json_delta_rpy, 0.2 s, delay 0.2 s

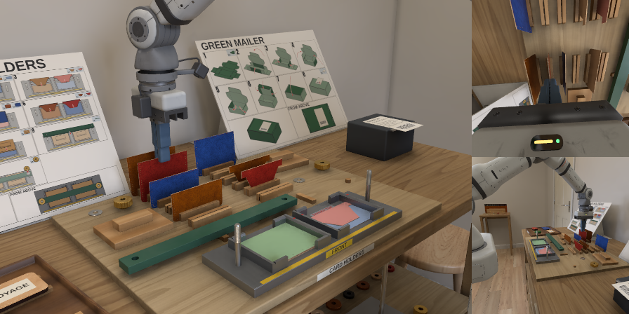R 712 89 916, 0 0 -100, -98 21 0, 1. Base. Camera 101 644 1191, 59 -74 -33, -79 -62 -2

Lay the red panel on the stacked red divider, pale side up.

{"arm": {"position": {"x": -0.6, "y": -0.5, "z": 13.6}}}
